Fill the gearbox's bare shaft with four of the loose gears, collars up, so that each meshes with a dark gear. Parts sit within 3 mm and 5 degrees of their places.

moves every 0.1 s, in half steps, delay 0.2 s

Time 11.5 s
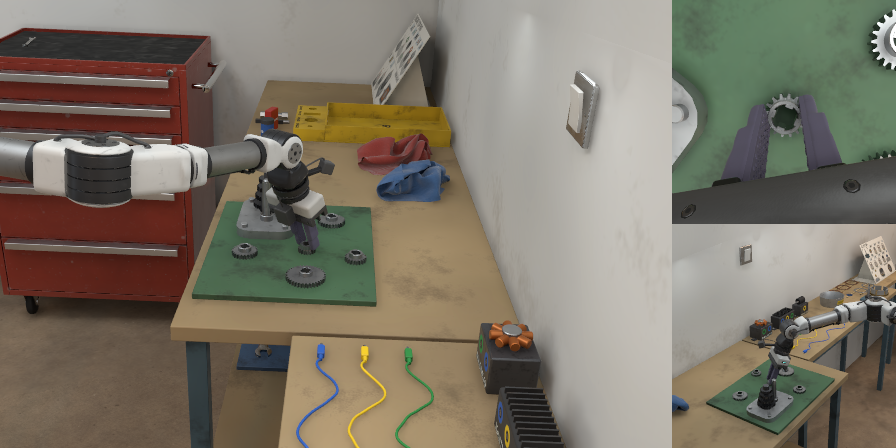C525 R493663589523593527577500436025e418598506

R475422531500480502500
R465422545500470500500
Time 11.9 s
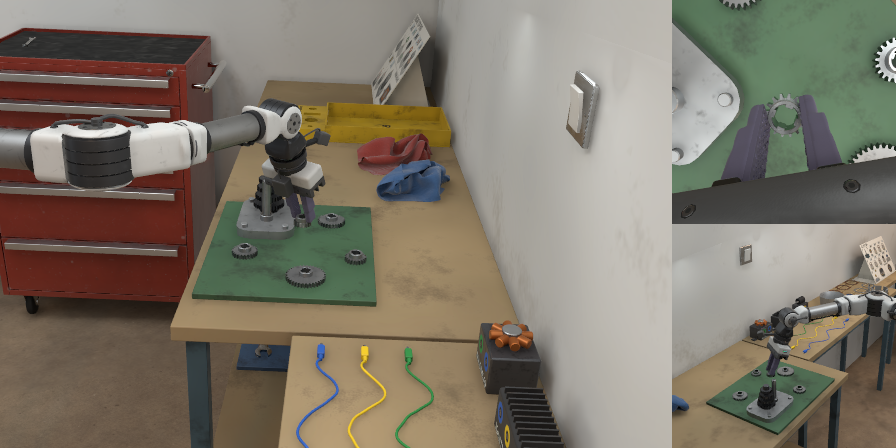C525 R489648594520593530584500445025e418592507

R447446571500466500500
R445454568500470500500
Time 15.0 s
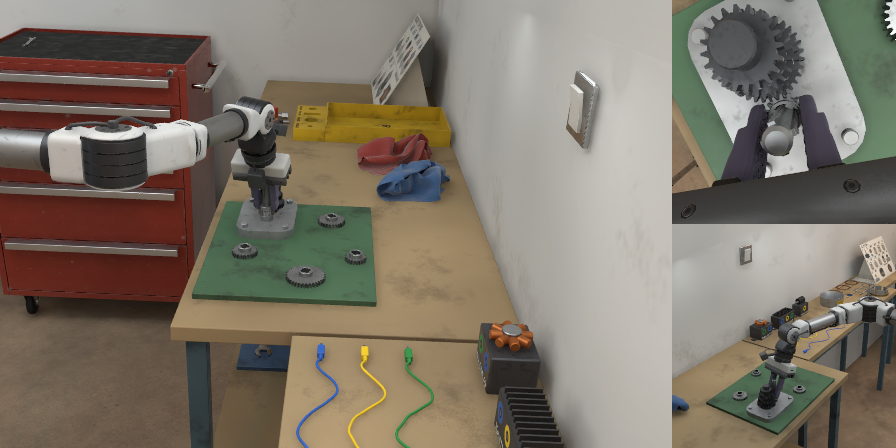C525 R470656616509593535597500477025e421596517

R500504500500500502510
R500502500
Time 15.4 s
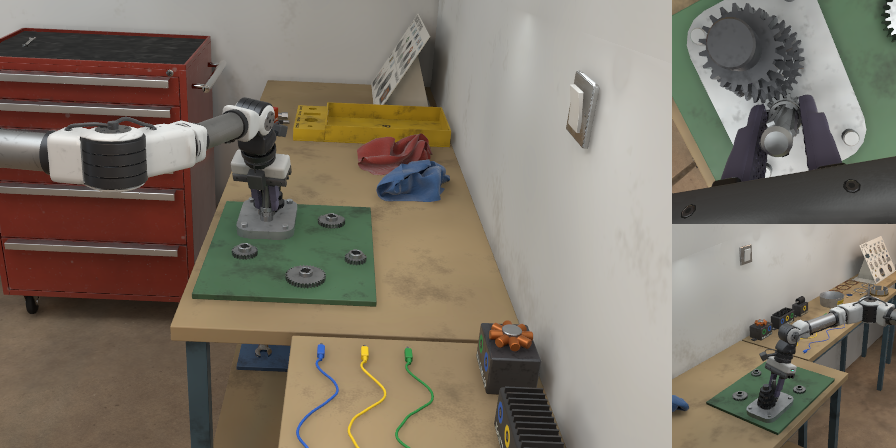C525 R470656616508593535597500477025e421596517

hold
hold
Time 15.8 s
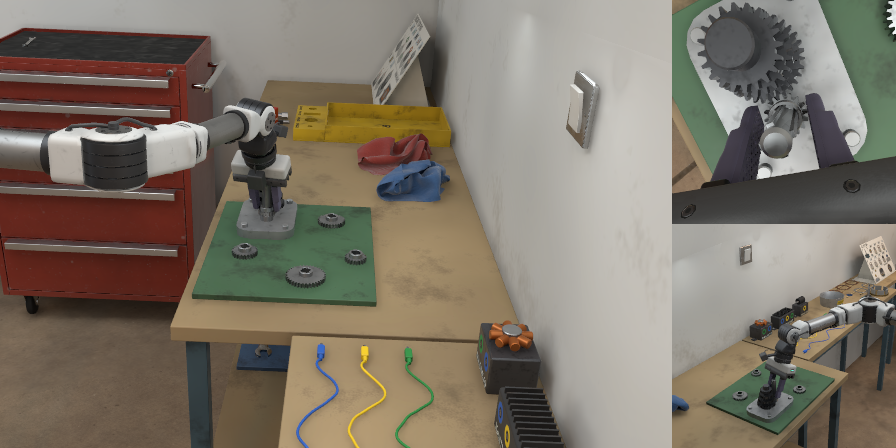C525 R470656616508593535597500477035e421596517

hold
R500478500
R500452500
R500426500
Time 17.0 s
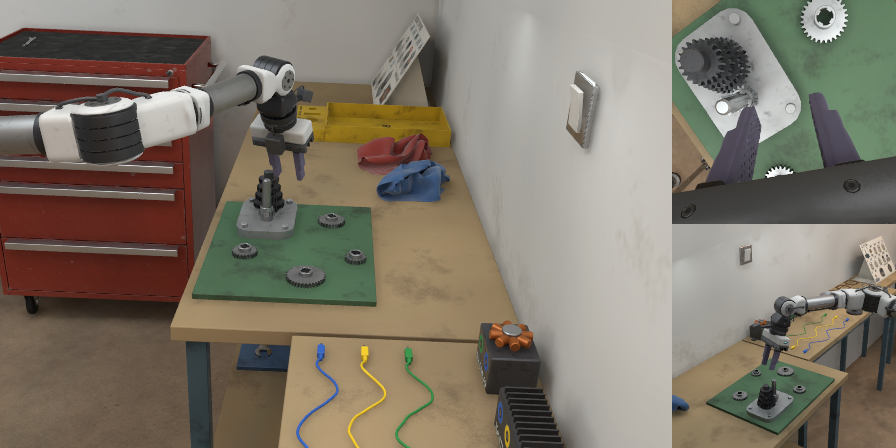C525 R484636606514594533592500462040e420585516

R580542441500530498500
R578544443500528498500
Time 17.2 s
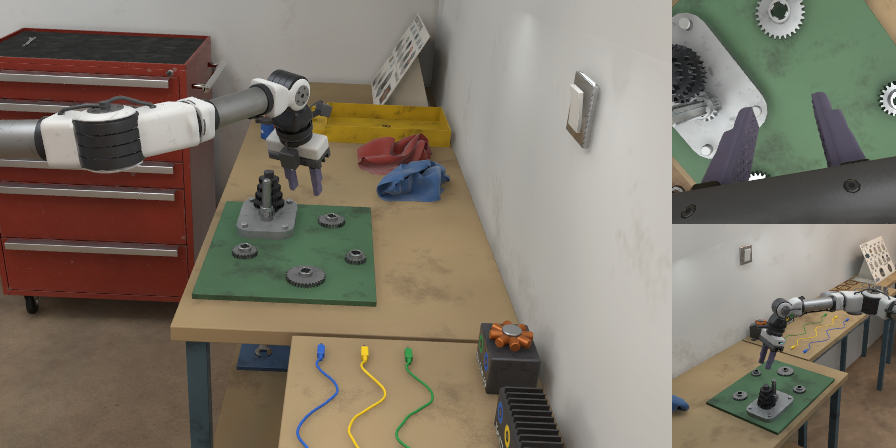C525 R493641599517594531588500452044e420588515

R576548443500524498500
R569552448500520498500
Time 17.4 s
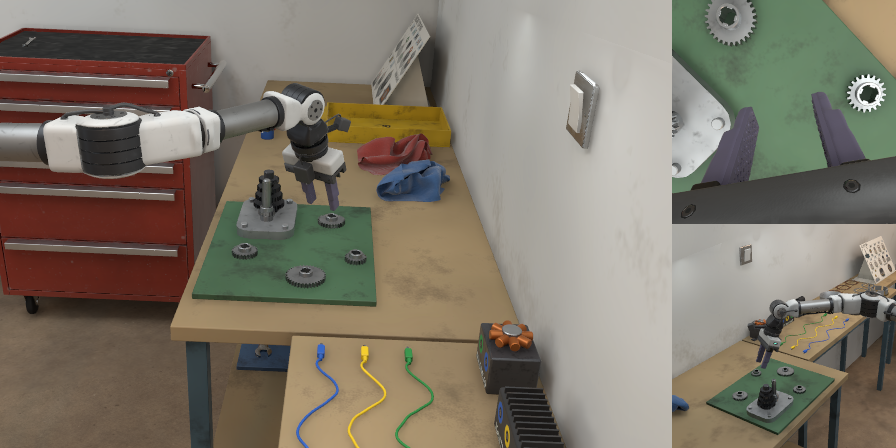C525 R502645593520593529582500443044e421590516

R560554455500516498500
R541548470
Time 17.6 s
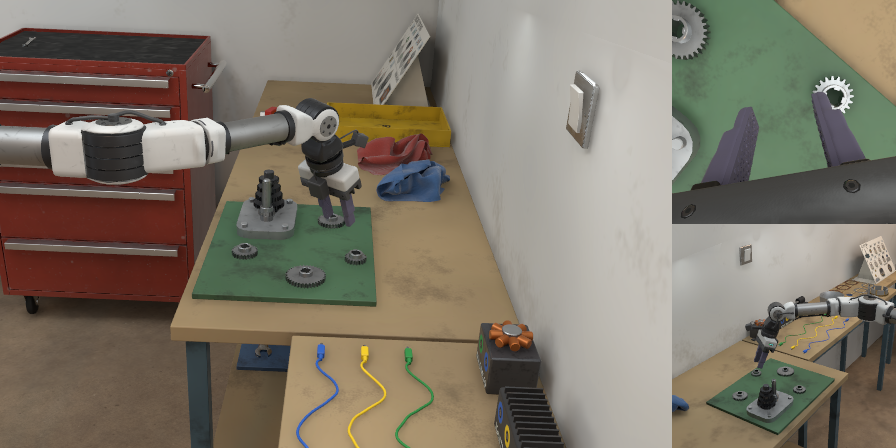C525 R510650587523593528577500436044e421594518

R522538485
R507520495500500500500
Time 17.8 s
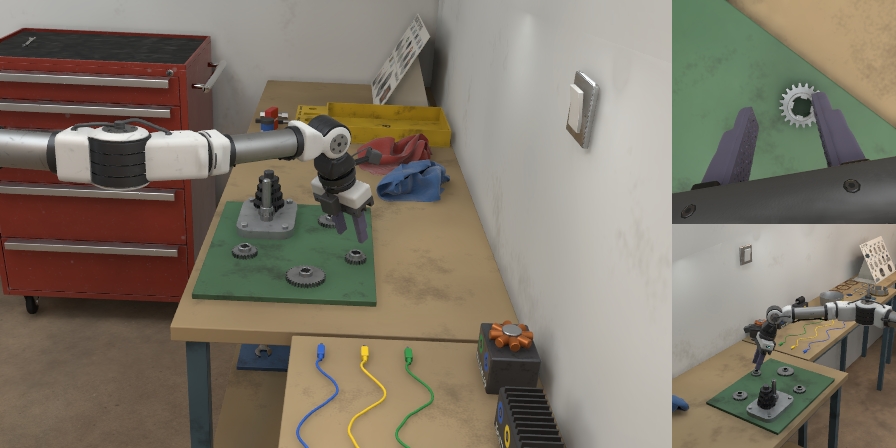C525 R516656582525593527573500432044e422597521

hold
R500500500
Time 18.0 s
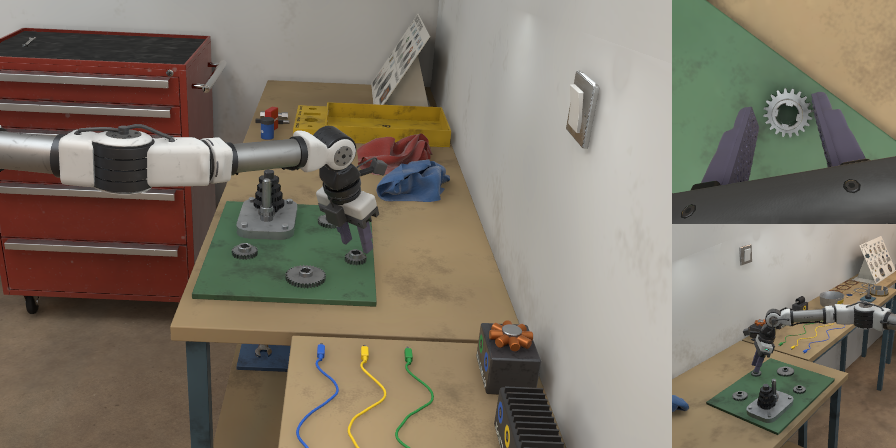C525 R518660581525593527573500432044e422600524

hold
R500502502500500500497
R500506502
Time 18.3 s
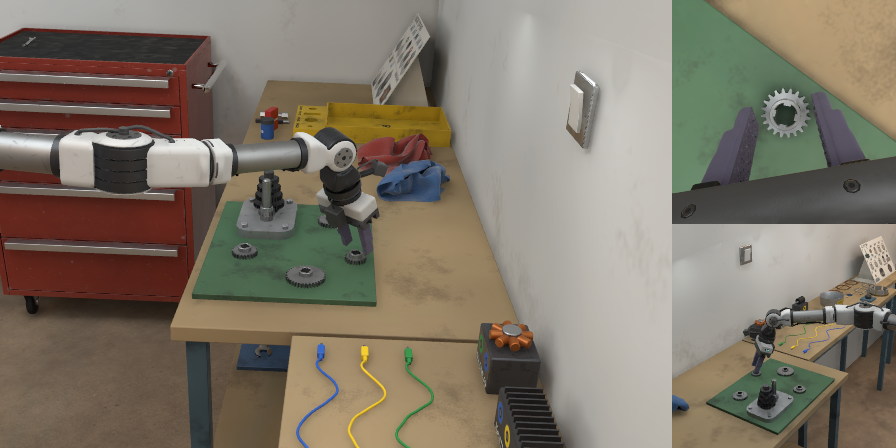C525 R518660581525593527573500432044e422600524

R498512502500500500494
R498516500
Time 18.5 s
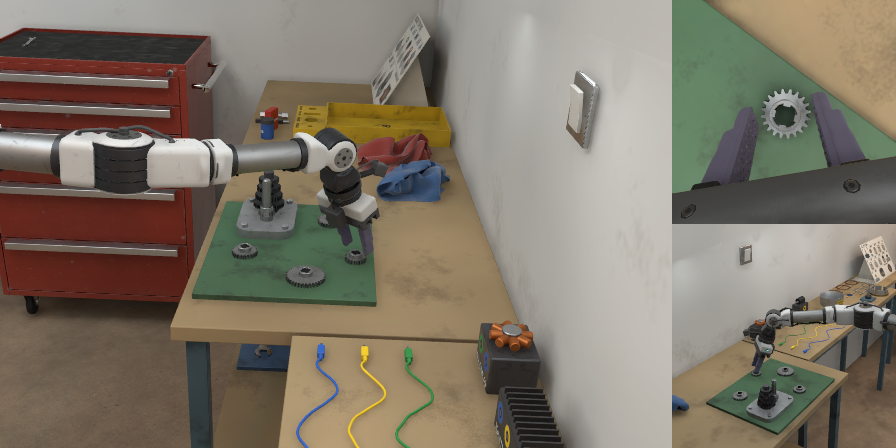C525 R518660581525593527573500432044e422600524

R500514500
R500508500
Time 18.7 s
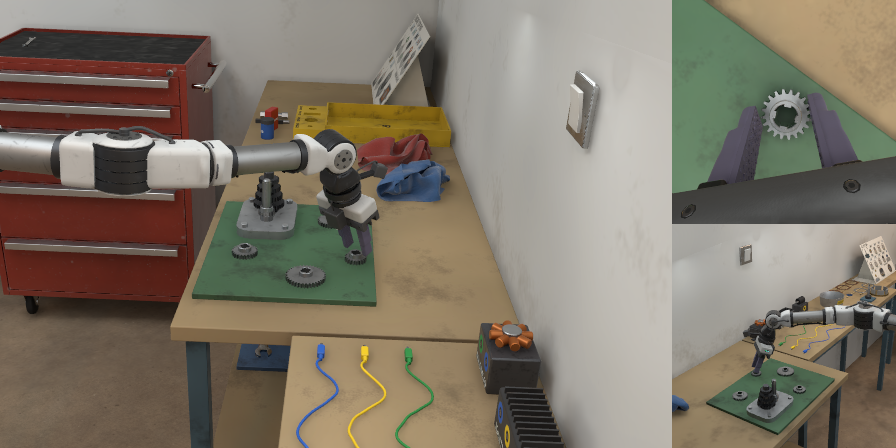C525 R517661581525593527573500432038e422601524

hold
hold
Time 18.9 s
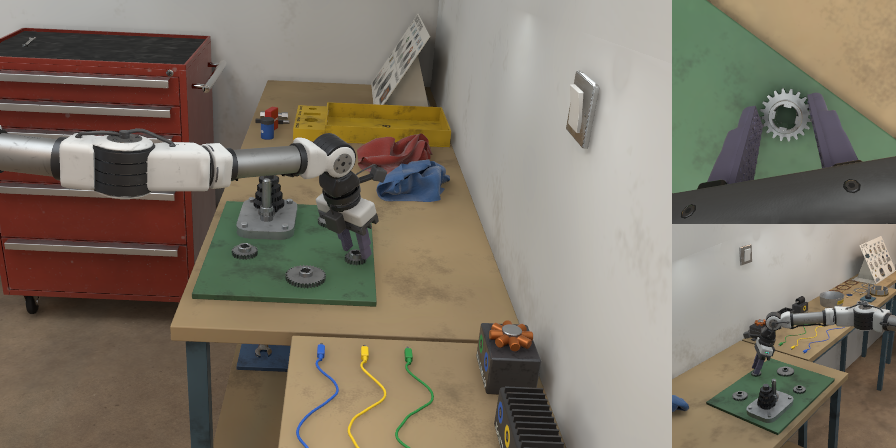C525 R517663581525593527573500432038e422602524

R500500500500500500462
hold
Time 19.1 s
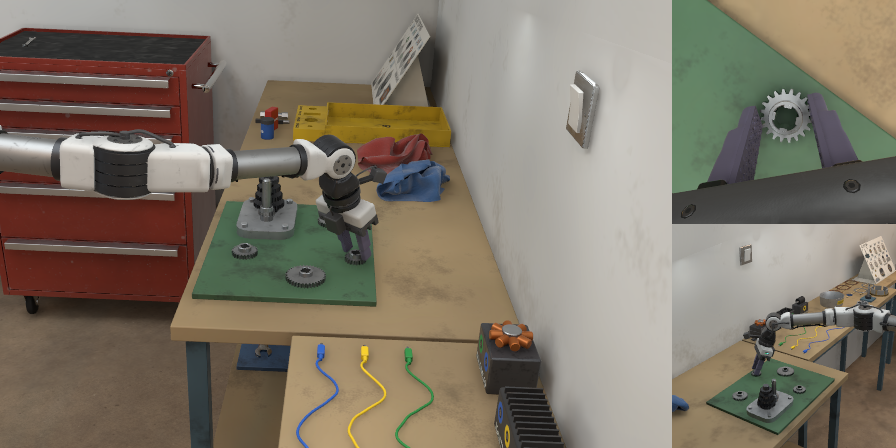C525 R517664581525593527573500432038e422602524

hold
hold
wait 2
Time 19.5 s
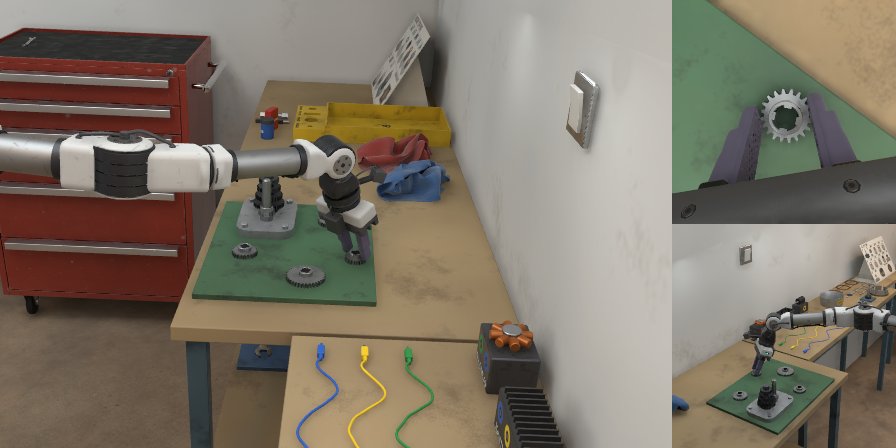C525 R517664581525593527573500432029e422602524

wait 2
R496476501
R491450507500498500500
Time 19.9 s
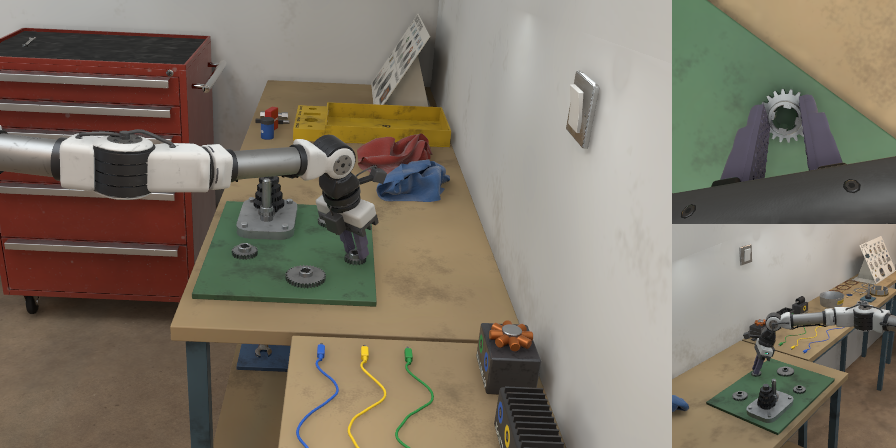C525 R517664581525593527573500432025e422602524

R473430520500492500500
R452424537500488500500
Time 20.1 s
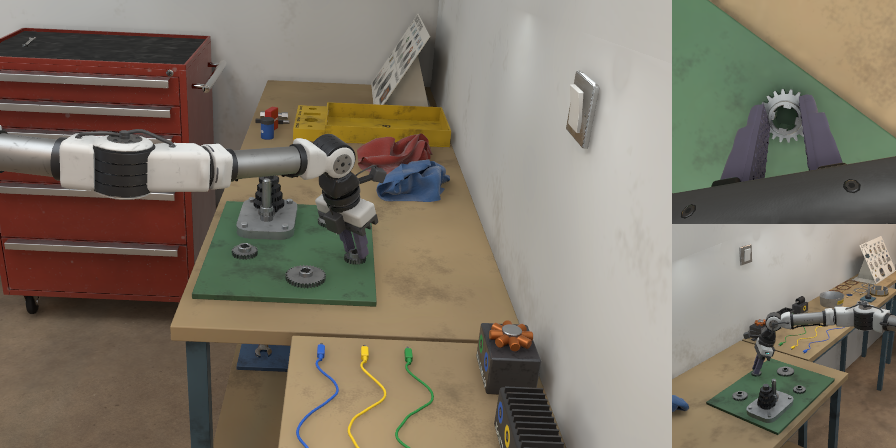C525 R517662581525593527573500432025e422601523

R436432551500484500500
R424446557500480502500
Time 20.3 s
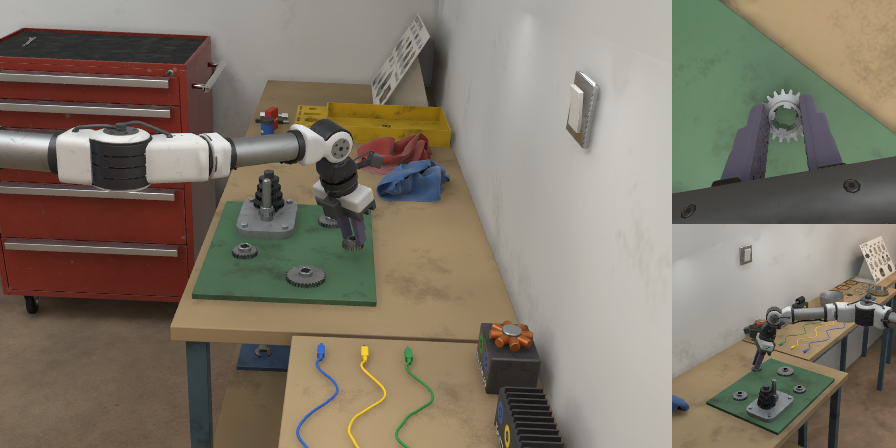C525 R514654583524593528575500434025e422597521

R418456562500478502500
R415462566500478500500
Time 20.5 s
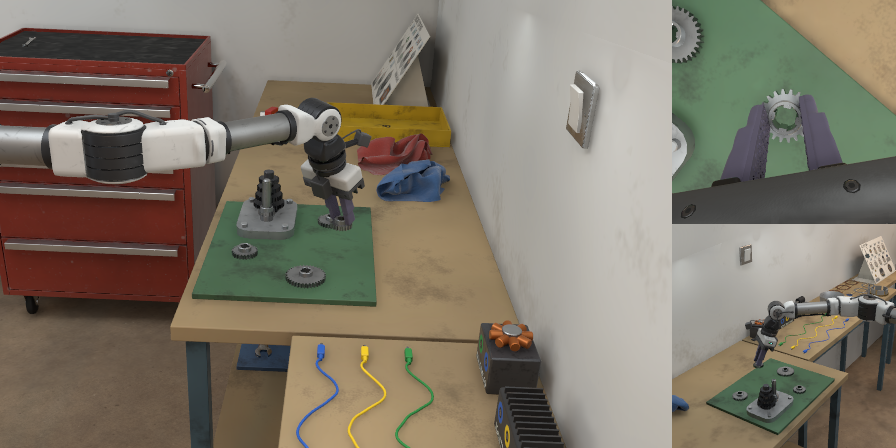C525 R508647588523593529578500438025e421592518

R413466566500478500500
R413468566502478502500
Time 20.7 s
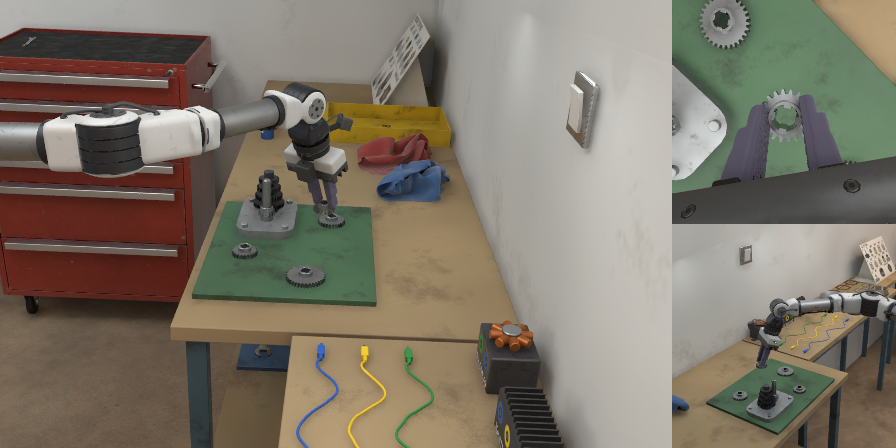C525 R499642595520593530583500445025e421589515

R415472564502482502500
R422480559502486500500
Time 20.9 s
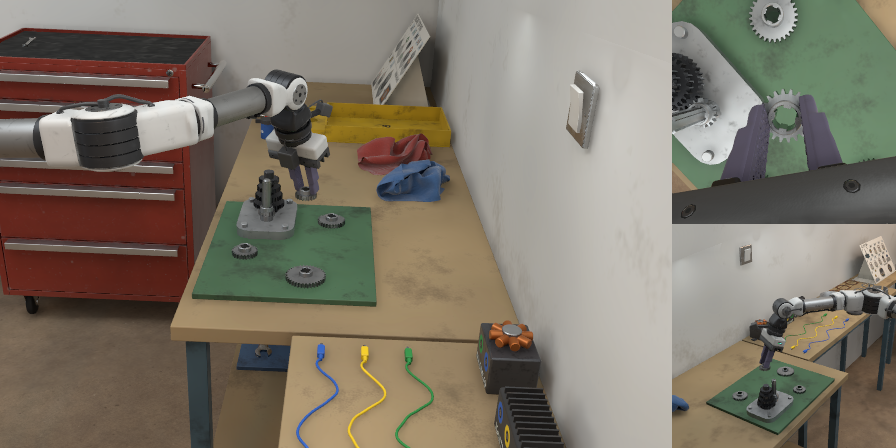C525 R489638602518593531588499452025e420586515

R440494545500492500500
R461508528
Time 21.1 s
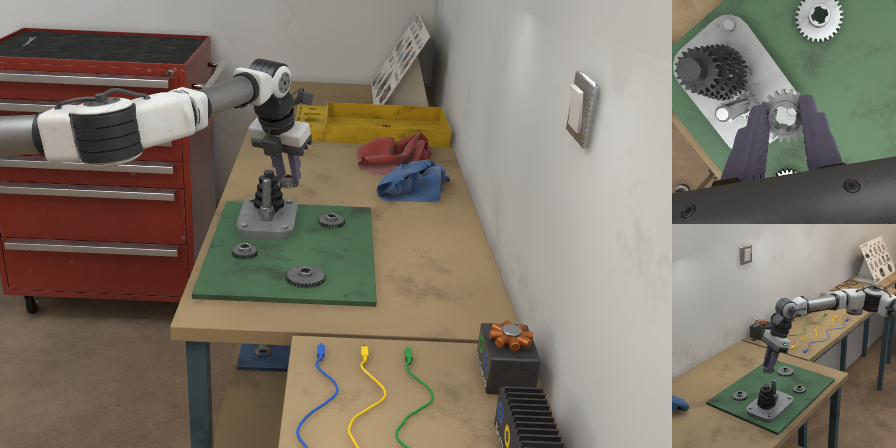C525 R480635609515593533591500458025e420584515

R482508513
R495504505
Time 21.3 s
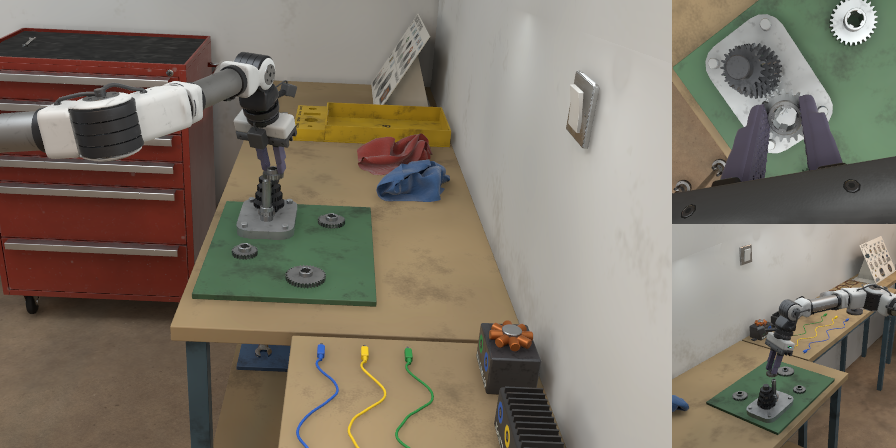C525 R472634615514593534592500461025e420583516

hold
hold
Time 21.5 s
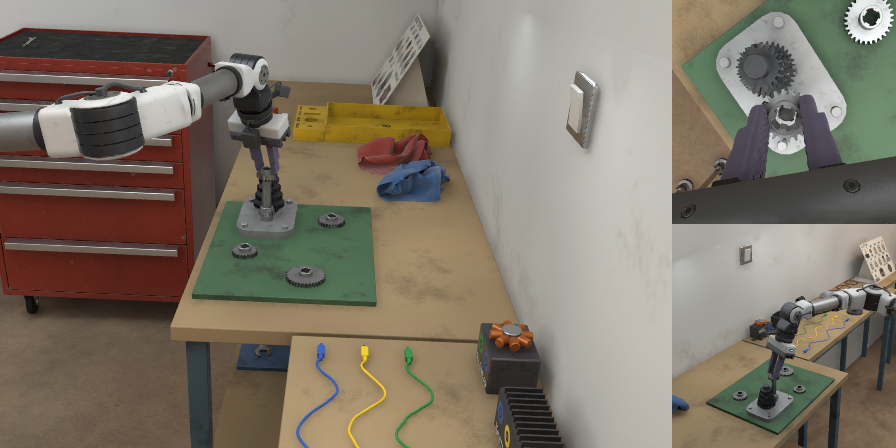C525 R470635616514593533592500461025e420583516

R500506498502498500500
R500510498
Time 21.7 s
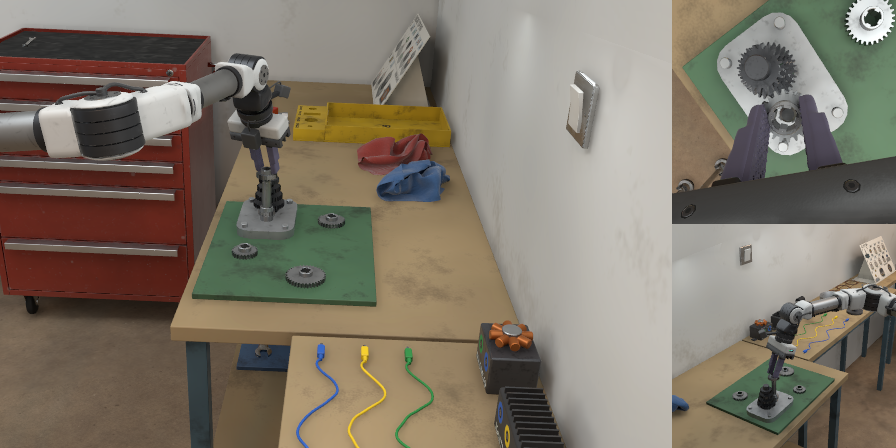C525 R470635617514593534592500461025e420583517

R500514500
R500518500
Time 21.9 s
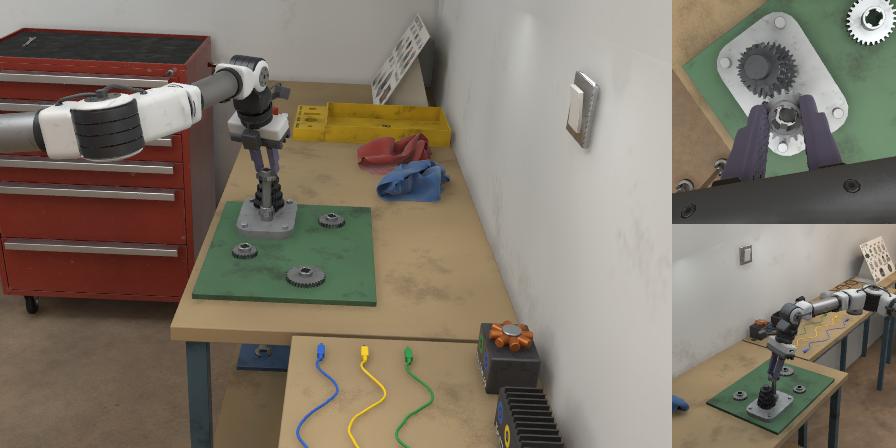C525 R470636616514593534592501462025e420584516

R500526500
R500536500
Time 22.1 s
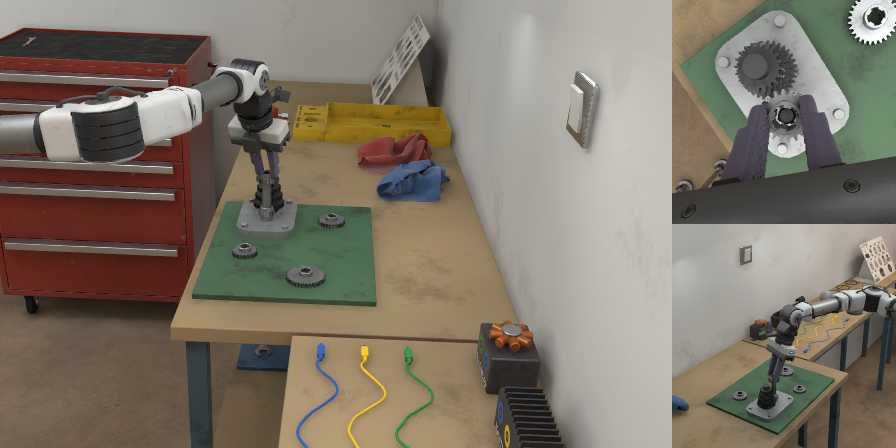C525 R470638616514593535593501462025e420585516

R500544500
R500546500
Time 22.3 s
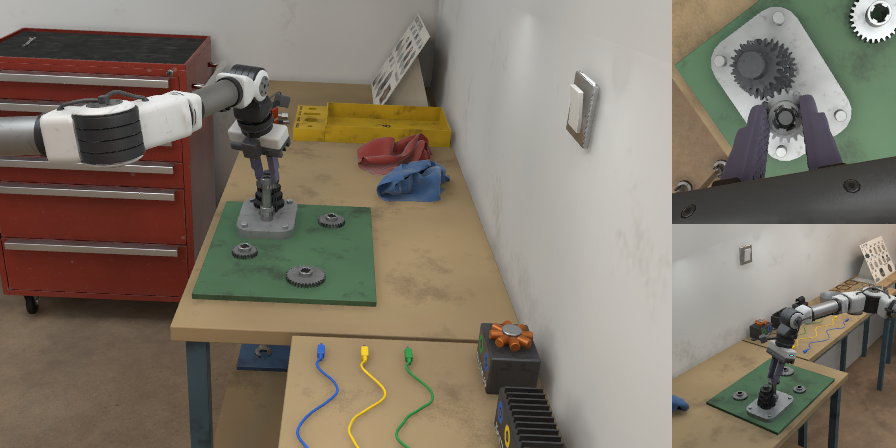C525 R470641616514593534592501462025e420586516

R500538500
R498526502
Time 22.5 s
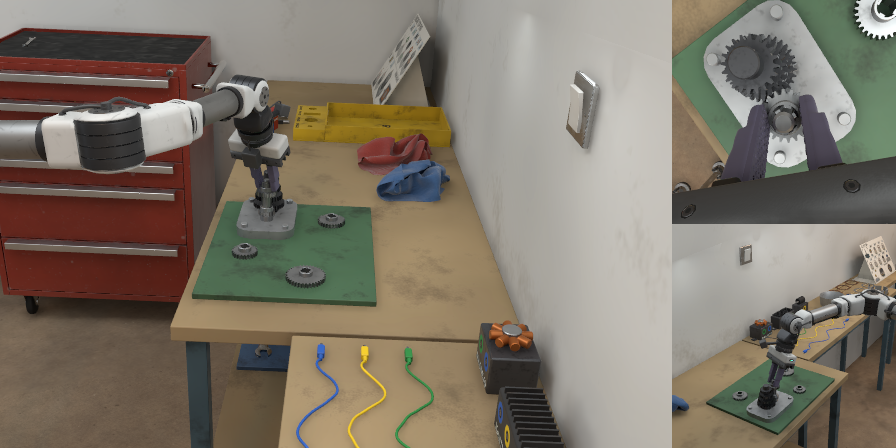C525 R470646616513593534592501462025e421588516

R498516500
R500510500
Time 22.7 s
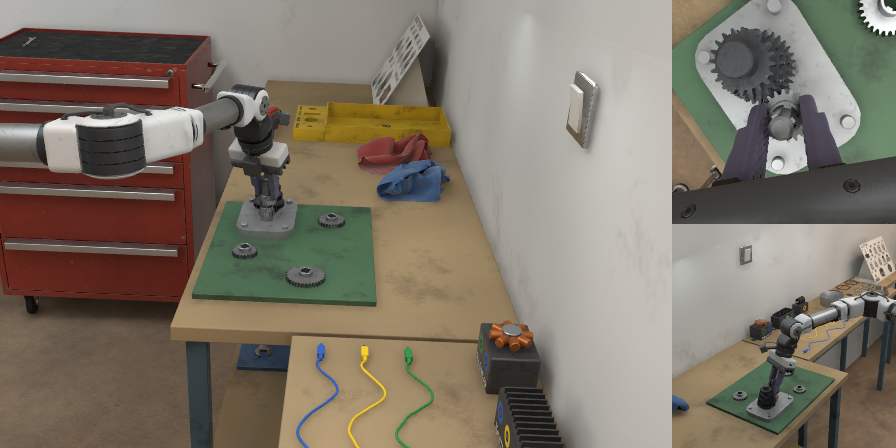C525 R470650616514593535592501462025e421591516

hold
hold
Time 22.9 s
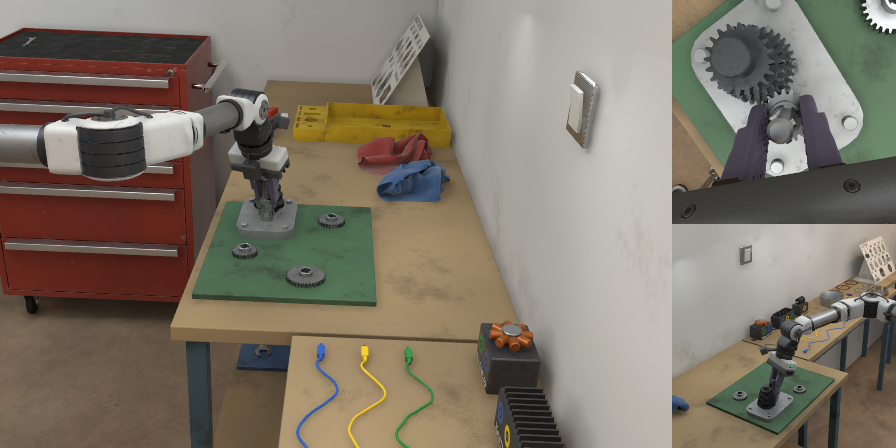C525 R470652616514593534592500462025e421591516

R500502500500500500510
hold
R500500500
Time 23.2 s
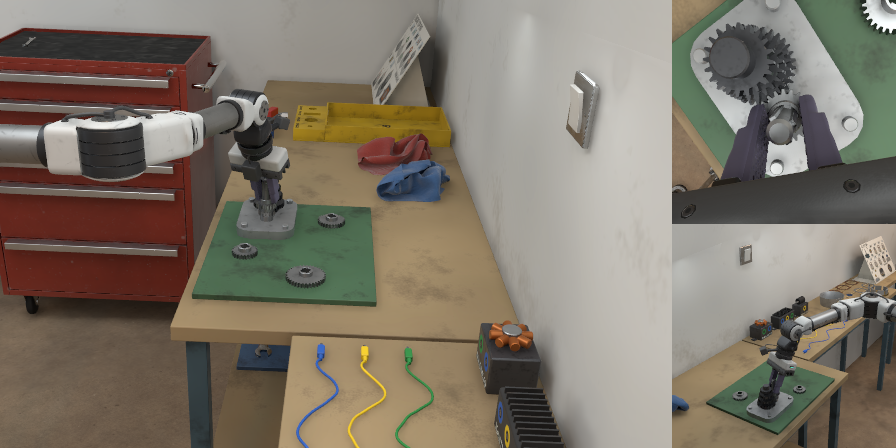C525 R470652616514593535592500462025e421592516

hold
hold
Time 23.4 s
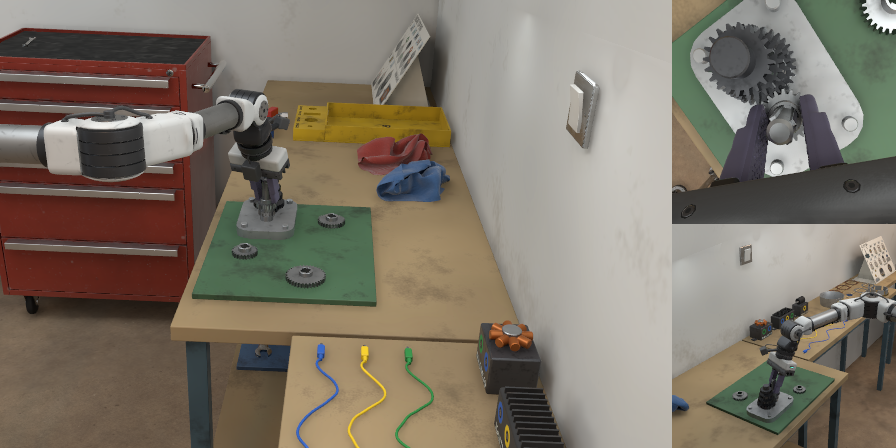C525 R470652616514593534592500462033e421592516

hold
R499476496
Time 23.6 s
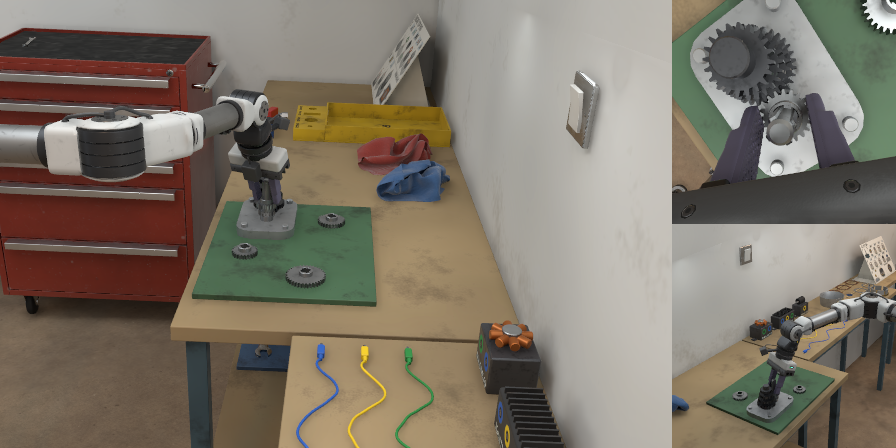C525 R470652616514593535592500462035e421592516

R496456487500500500503
R491456456498506500500
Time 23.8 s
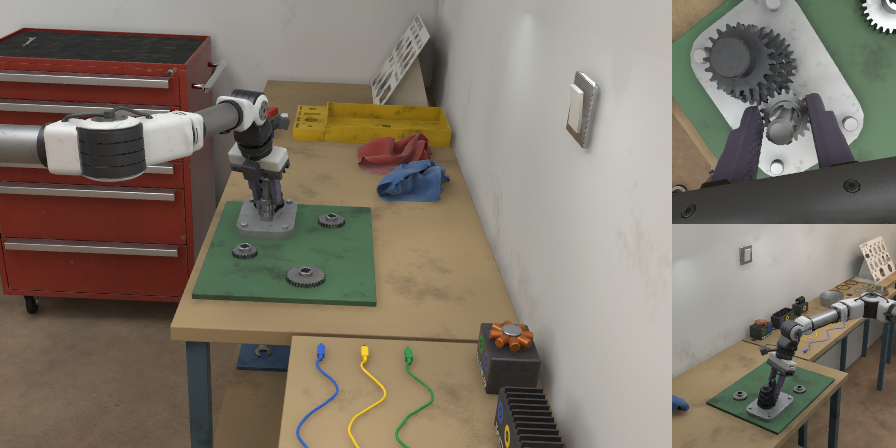C525 R470651616514593534592501462035e421592516

R485474425498516502508
R482504406498526502500
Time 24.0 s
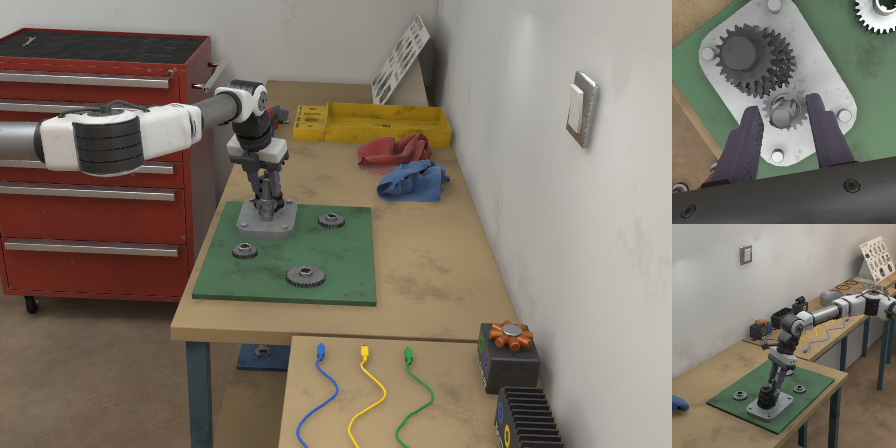C525 R470647615514593534593500462035e420589514

R478536404498534502508
R479554410498536502500
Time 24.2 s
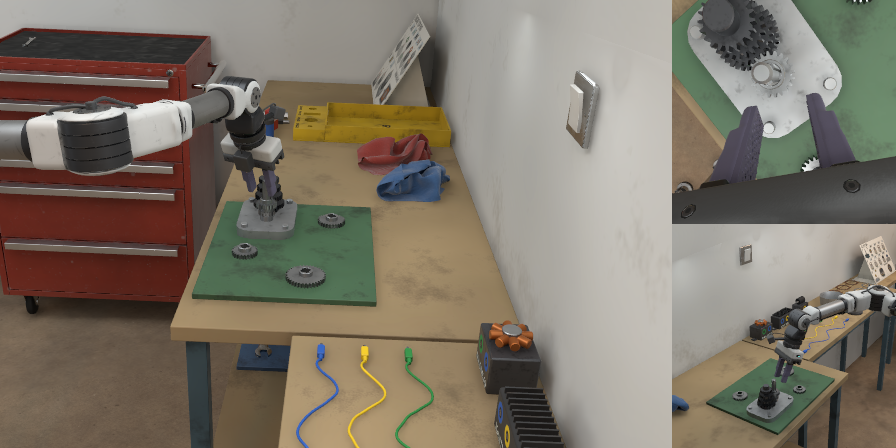C525 R468644605516593532589500455042e418586507

R484560423498532502500
R490554448500520500500
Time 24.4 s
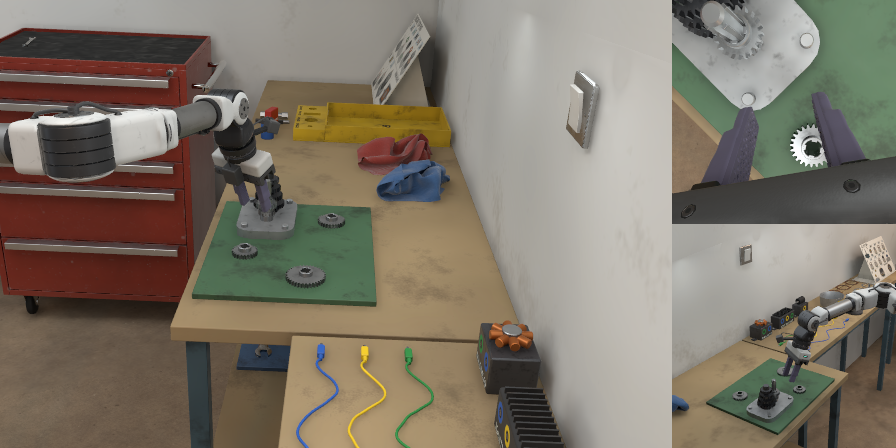C525 R465649594520594529582500443044e414585498

R494544473500508500500
R498526488
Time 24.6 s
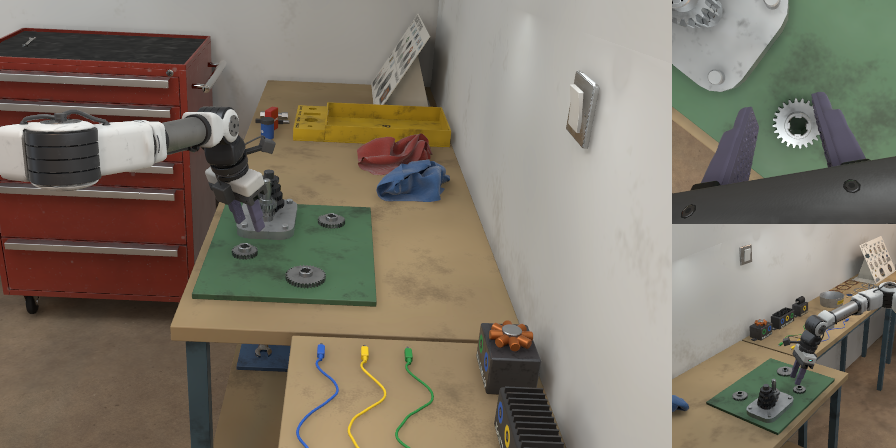C525 R464655586523594526575500434044e411586492

hold
hold
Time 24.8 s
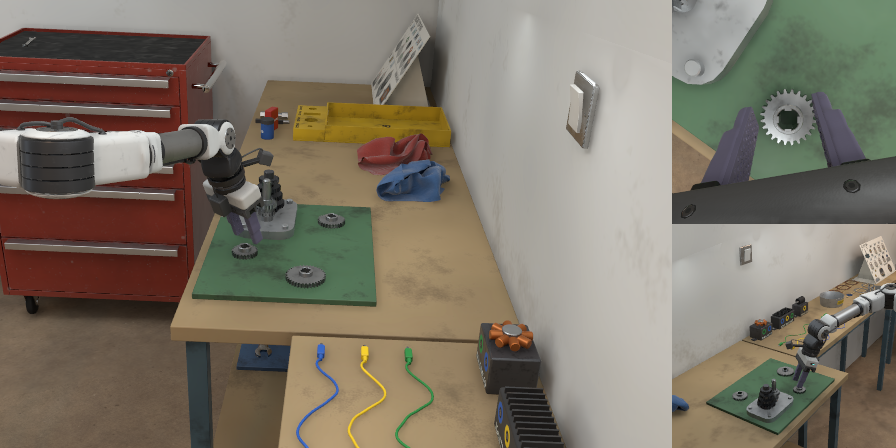C525 R463660584523594526574500433044e410588489

hold
R498506500500500500497
R496514499500500500494
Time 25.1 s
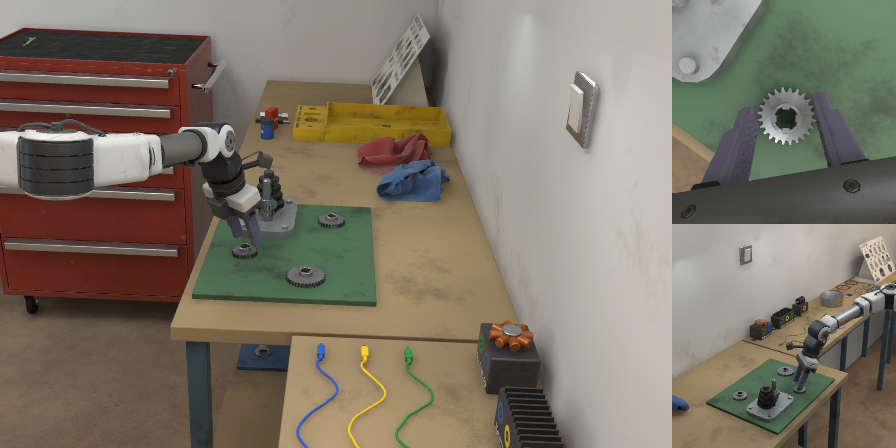C525 R463660584523594526574500433044e410589489

R496518497
R496516497
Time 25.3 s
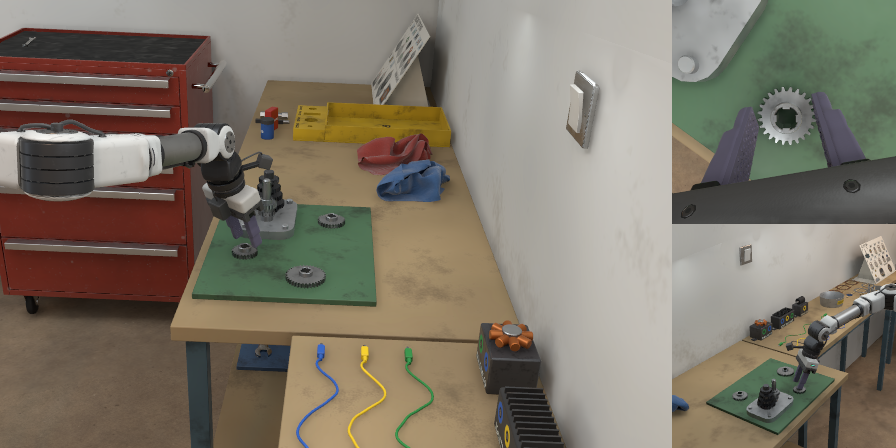C525 R463661584523594526574500433044e410589489

hold
hold
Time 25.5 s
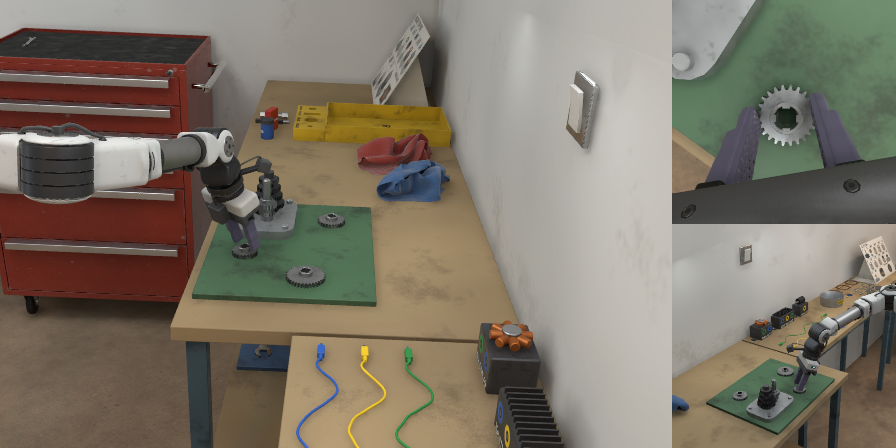C525 R463663584523594526574500433038e410590489

hold
R500500500500500500462
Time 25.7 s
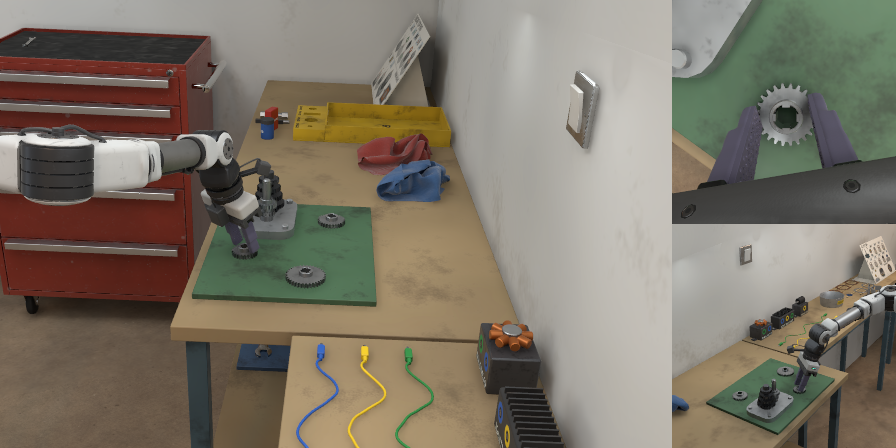C525 R462663584523594526574500433038e410590489

hold
hold
